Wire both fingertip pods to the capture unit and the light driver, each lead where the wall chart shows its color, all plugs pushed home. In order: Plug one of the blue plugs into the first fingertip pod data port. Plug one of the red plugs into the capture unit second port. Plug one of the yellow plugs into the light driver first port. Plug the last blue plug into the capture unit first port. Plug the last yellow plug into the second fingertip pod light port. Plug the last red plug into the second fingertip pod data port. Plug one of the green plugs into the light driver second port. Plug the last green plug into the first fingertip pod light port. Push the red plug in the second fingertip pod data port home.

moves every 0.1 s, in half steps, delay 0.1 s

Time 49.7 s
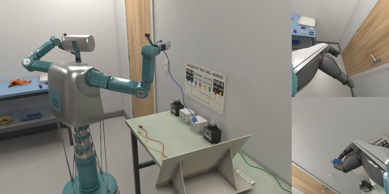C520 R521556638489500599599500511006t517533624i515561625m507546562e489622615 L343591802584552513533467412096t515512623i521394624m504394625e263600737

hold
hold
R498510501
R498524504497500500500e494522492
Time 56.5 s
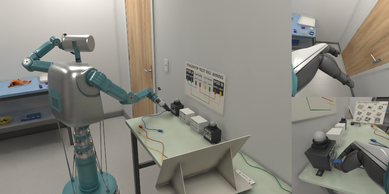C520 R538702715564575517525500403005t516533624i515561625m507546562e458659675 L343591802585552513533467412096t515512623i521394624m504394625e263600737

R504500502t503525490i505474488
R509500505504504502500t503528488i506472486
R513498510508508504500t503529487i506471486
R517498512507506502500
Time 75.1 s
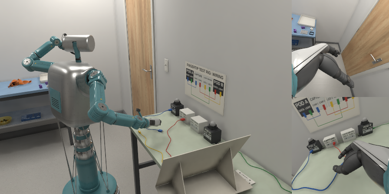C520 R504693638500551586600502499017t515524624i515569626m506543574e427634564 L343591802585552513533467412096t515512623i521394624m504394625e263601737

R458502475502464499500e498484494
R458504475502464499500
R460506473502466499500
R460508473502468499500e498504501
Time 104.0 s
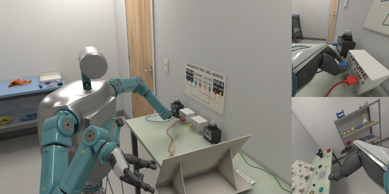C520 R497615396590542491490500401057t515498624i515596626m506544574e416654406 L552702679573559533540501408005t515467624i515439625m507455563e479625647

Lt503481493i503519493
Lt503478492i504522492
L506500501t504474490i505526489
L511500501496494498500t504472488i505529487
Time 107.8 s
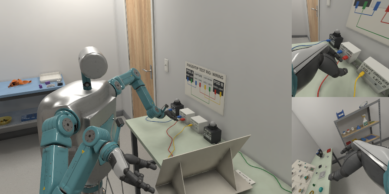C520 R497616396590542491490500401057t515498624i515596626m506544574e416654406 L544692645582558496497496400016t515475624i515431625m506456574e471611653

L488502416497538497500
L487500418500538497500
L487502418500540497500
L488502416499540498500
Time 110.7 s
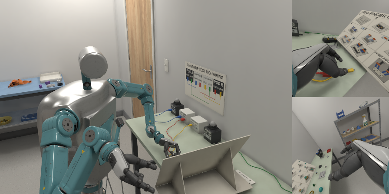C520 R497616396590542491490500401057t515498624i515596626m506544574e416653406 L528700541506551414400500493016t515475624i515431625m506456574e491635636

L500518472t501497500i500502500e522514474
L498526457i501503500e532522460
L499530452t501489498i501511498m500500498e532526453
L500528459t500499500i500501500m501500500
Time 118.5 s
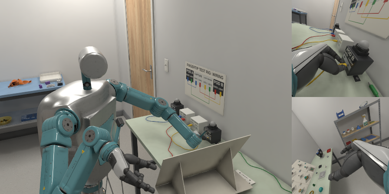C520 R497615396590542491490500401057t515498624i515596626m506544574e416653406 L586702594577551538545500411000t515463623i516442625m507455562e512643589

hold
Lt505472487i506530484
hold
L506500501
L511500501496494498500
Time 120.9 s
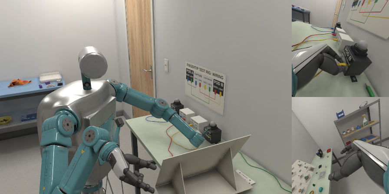C520 R497616396590542491490500401057t515498624i515596626m506544574e416654406 L588702595576552540549496413003t513464623i515438626m507455562e512643585

Lt501506500i500495499m500500502
Lt501509501i499492499
Lt502508501i500493499m500501507
Li500497500m500503506
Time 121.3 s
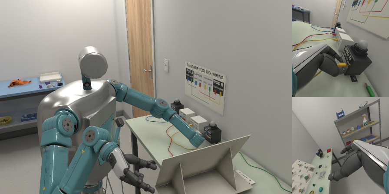C520 R497616396590542491490500401057t515498624i515596626m506544574e416653406 L588702595576552540549496413013t514472624i515432625m507455565e512643586

L500498500t501504500i500499500m500501507
L493488498t501505500i500497500m500499504
L485478494m500499504
L474470490500506500500t500503500i500498500
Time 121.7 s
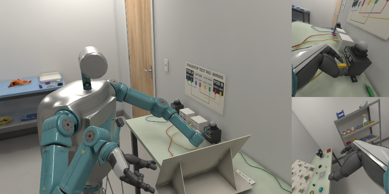C520 R497615396590542491490500401057t515498624i515596626m506544574e416653406 L586699594576552540549496413019t515477624i515429625m507456572e513642589

L467466488500512500500
L464470488500522500500
L466480487503530500500
L467488488503534500500
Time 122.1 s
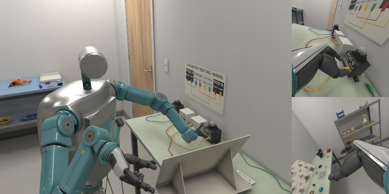C520 R497615396590542491490500401057t515498624i515596626m506544574e416654406 L579693591581552528534496406021t515478624i515428625m507456574e512637603

L467490488500536500500
L467492488500538500500
L470494489503538500500
L471498490501536502500
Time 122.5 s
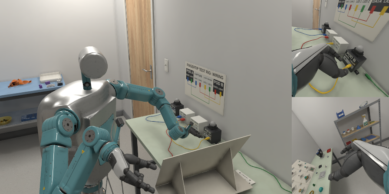C520 R497615396590542491490500401057t515498624i515596626m506544574e416654407 L572691588586551505507497400021t515478624i515428625m507456574e508634615

L473500489501536502500
L474500490502538499500e482478541
L474500490502538499500
L474500490500538500500
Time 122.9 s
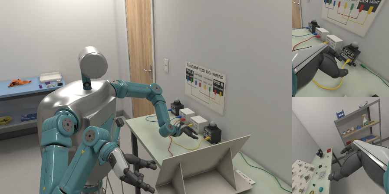C520 R497615396590542491490500401057t515498624i515596626m506544574e416653407 L566691584584551482480499402021t515478624i515428625m507456574e504630624

L474502490501538502500
L474500490501538502500
L475500489500538500500
L477500491500536500500
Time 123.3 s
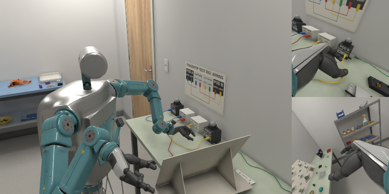C520 R497616396590542491490500401057t515498624i515596626m506544574e416654407 L560691581575552459453499412021t515478624i515428625m507456574e498626633

L475502492501536502500
L474502490501538502500
L475500489502538499500
L475500489502538499500
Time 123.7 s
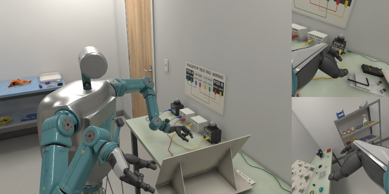C520 R497615396590542491490500401057t515498624i515596626m506544574e416654407 L555692578561553441431500428021t515478624i515428625m507456574e491623640

L478502489501538502500
L478500489501538502500
L478500489500538500500
L477500488500538500500
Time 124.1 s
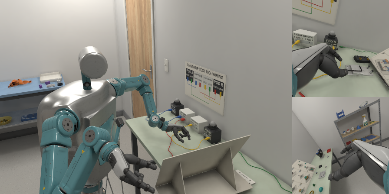C520 R497615396590542491490500401057t515498624i515596626m506544574e416653407 L549692575542554427413500450021t515478624i515428625m507456574e485620645

L477500488500538500500
L479500487500538500500
L479500487501536502500
L477500488501536502500
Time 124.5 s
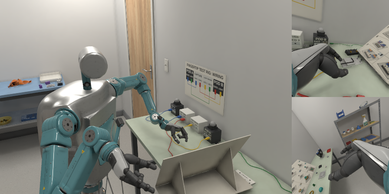C520 R497615396590542491490500401057t515498624i515596626m506544574e416653407 L543692572520555419403500476021t515478624i515428625m507456574e481618648

L477500488500538500500
L477504485500538500500
L477508485503534500500
L473516483503526500500
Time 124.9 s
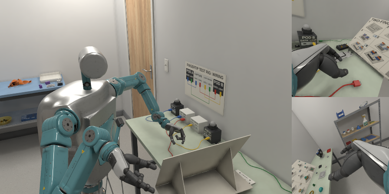C520 R497616396590542491490500401057t515498624i515596626m506544574e416653407 L537693569498556417400500503021t515478624i515428625m507456574e481618648

L469524481500518500500
L473528483
L479528487
L485520491
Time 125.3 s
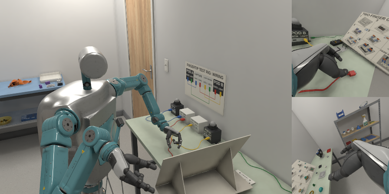C520 R497616396590542491490500401057t515498624i515596626m506544574e416653407 L531699566491555417401500511021t515478624i515428625m507456574e483620646

hold
L499502498
hold
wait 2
L495510488
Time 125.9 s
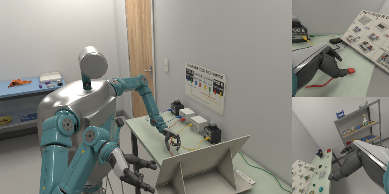C520 R497615396590542491490500401057t515498624i515596626m506544574e416653407 L530700565491555417401500511021t515478624i515428625m507456574e484621646

L494520474t500498500i500502500e523512484
L491528461
L490532454t501488498i501511498m500500499
L491530461t500498500i500503500m500500501
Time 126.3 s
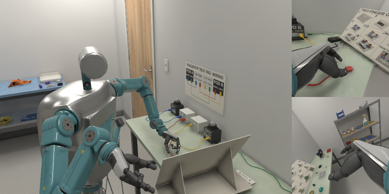C520 R497616396590542491490500401057t515498624i515596626m506544574e416654406 L529704559491555417401500511018t515476624i515430625m507456574e489626641

L494524471t501492499i501508499m500500499
L497516484t499504501i499497501m500500501
L499508493
hold
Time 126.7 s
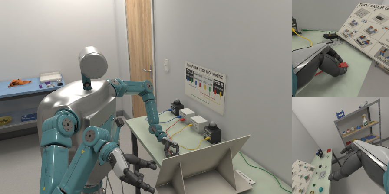C520 R497616396590542491490500401057t515498624i515596626m506544574e416654406 L528709553491555417401500511011t516471624i516435625m507456573e492629638

hold
L500500500
Lt500495500i500504500
hold
Li500505500
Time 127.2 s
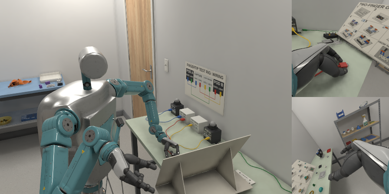C520 R497616396590542491490500401057t515498624i515596626m506544574e416654406 L528709553491556417401500511011t515471624i515435625m507456574e492629638

Lt500499500i500501500
Lt500494498i501507498m500500499
Lt501485495i502515495m500500497
Lt502479493i504521492
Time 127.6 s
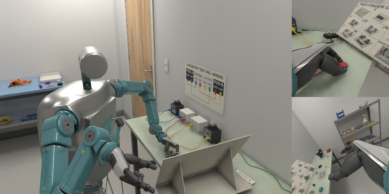C520 R497616396590542491490500401057t515498624i515596626m506544574e416654406 L528709553491556417401500511006t515468623i515438625m507456573e492629638

Lm500500497
Li503518493m500500497
Lt502482494m500500497
Lt502483495i501517494m500500497
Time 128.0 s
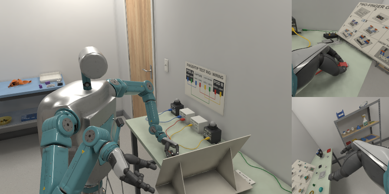C520 R497616396590542491490500401057t515498624i515596626m506544574e416654406 L528709553491556417401500511005t515467624i516439625m507456569e492629638

Lt502484495i502515495m500500497
Lt502486495i502514495m500500497
L500494500t502488496i502512496m500500497
L500484500t502490497i502511497m500500497
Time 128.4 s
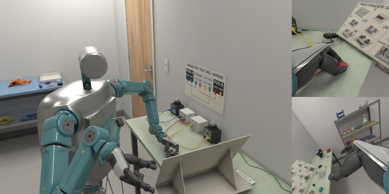C520 R497616396590542491490500401057t515498624i515596626m506544574e416654406 L528709553491555417401500511005t515467624i515439625m507456566e492629638

L500468500t502491497i502510497
L501452502500498500500t501491497m500499498
L506446508500492500500
L508454516497486500500
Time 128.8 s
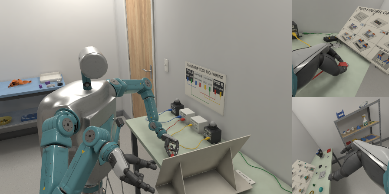C520 R497615396590542491490500401057t515498624i515596626m506544574e416654406 L528700554493556417400500508006t516468623i516438625m507455563e488624642

L512464524496478498500t501490497i501511496
L518474532496470498500t501489497i501512496
L522480536496466498500t501488497
L522484536494464499500t501487496i502513496
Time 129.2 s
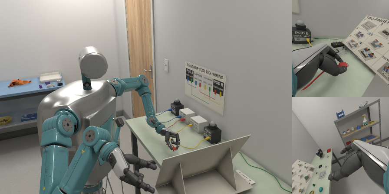C520 R497616396590542491490500401057t515498624i515596626m506544574e416654406 L533693561511553416401501487006t516468624i515439625m507455563e483621646

L522484536494464499500
L522484536496462498500i502512496
L522484536496462498500t501488496
L522484536496464498500t501489497i502511497
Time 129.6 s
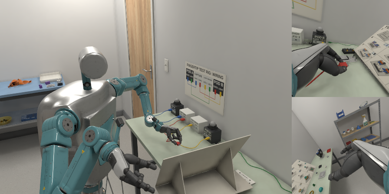C520 R497616396590542491490500401057t515498624i515596626m506544574e416654406 L538690569534550421408501461006t516467624i515439625m507455563e481620647

L524484535496464498500t502481494i503519493
L522484533496464498500t503472488i505528487
L522488533497464500500t503471488
L523492531497464500500i506530486e521502488
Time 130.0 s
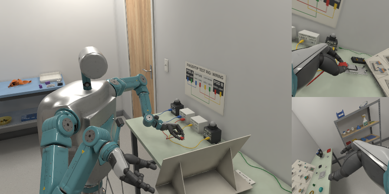C520 R497615396590542491490500401057t515498624i515596626m506544574e416654406 L544686577555548431422500438004t516466624i516439625m507455563e482621647

L524498527498464501500e529506481
L528502524500464503500t504471487e531512477
L526508522500462503500e532520473
L527510520501462502500
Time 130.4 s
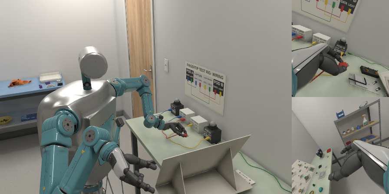C520 R497616396590542491490500401057t515498624i515596626m506544574e416654406 L550686583571548448442498419004t515467624i516439625m507455563e488623642

L527512520503464503500
L527512520501464504500
L527510520501462504500
L527510520501462504500
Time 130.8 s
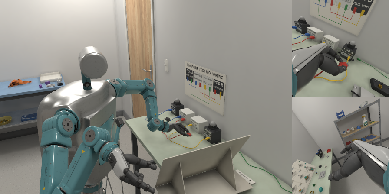C520 R497615396590542491490500401057t515498624i515596626m506544574e416654406 L556689588581550470466498406004t515466624i515439625m507455563e495627635

L529510520501464504500
L529512520503464503500
L529512520501464502500
L528512518500464503500
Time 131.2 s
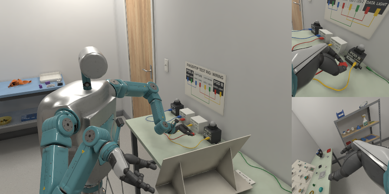C520 R497615396590542491490500401057t515498624i515596626m506544574e416653406 L563692593585552493493498400004t515466624i515439625m507455563e501631627

L528510518501464504500
L529510520501462504500
L529512520501464504500
L531512519501466504500
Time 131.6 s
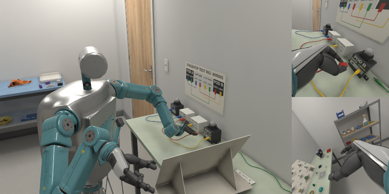C520 R497616396590542491490500401057t515498624i515596626m506544574e416653406 L569694599582555516520499402004t515466624i515439625m507455563e506635619

L531516519500472503500
L531522516501480502500
L530526514501488502500
L525526511
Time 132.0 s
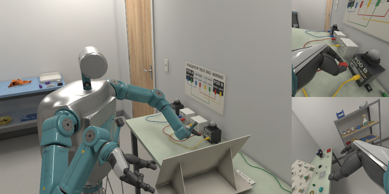C520 R497616396590542491490500401057t515498624i515596626m506544574e416653406 L576699603577556529536500407004t515466624i515439625m507455563e509638610

L516518507
L508510504
hold
hold
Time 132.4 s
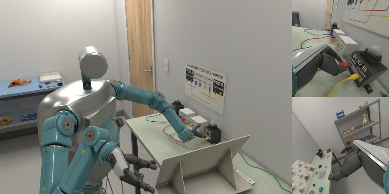C520 R497615396590542491490500401057t515498624i515596626m506544574e416653406 L578702604577556530536500407004t515466624i515439625m507455563e509640608

hold
L507502502500496497500
L511502504500492497500
L510502502
L510500502499496498500
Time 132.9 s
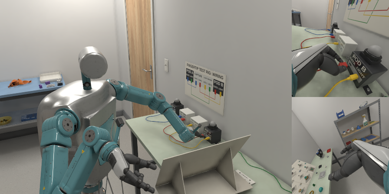C520 R497616396590542491490500401057t515498624i515596626m506544574e416654406 L580702604577555532539499408004t515466624i515439625m507455563e510640606

L510500502
L507500502
L507500502
L508500504
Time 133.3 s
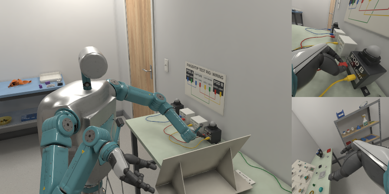C520 R497616396590542491490500401057t515498624i515596626m506544574e416654406 L581702605577555533540499408004t515466624i515439625m507455563e510641605

hold
hold
hold
L511500504496496498500
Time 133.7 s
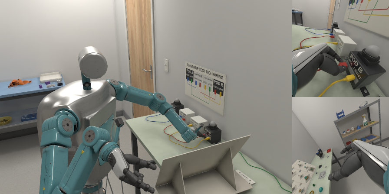C520 R497615396590542491490500401057t515498624i515596626m506544574e416654406 L582702605577555533540499408004t515466624i515439625m507455563e510640605

L519500505495490497500
L522500505495492497500
L524500507
L522500508
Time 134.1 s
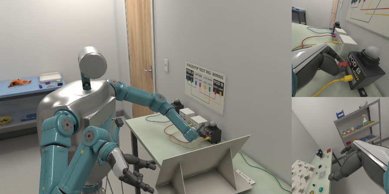C520 R496615396590542491490500401057t515498624i515596626m506544574e416654406 L583702605576555535545495411004t514466623i515439625m507455563e511641602

hold
L508502504
L504502502
L504502502
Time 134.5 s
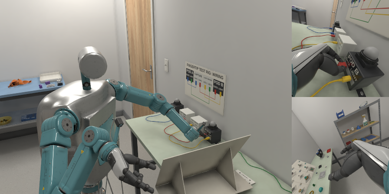C520 R497615396590542491490500401057t515498624i515596626m506544574e416654406 L584702606576555535545495411004t513465623i515438625m507455563e511641602

hold
hold
L503502500
Lt504478492i505524491
L503502500t501492498i501508498
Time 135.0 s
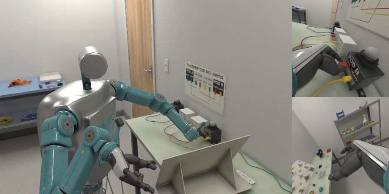C520 R497615396590542491490500401057t515498624i515596626m506544574e416654406 L583702605576555535545495411004t514465623i519438626m507455563e511641603

Lt499501500i497500500
Lt500504500i490494500
Lt501504500i496495500
Lt501503500i498494500
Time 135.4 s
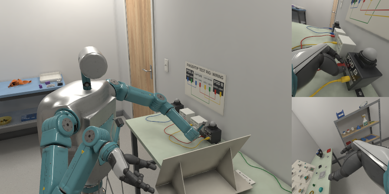C520 R497615396590542491490500401057t515498624i515596626m506544574e416654406 L584701606576554535545495411004t513467623i517441624m507455563e511640603

Lt501507500i498489501m500500502
Lt501509501i497485501m500501506
Lt501508501i496484501m500502507
Lt501505501i498492500m499501507
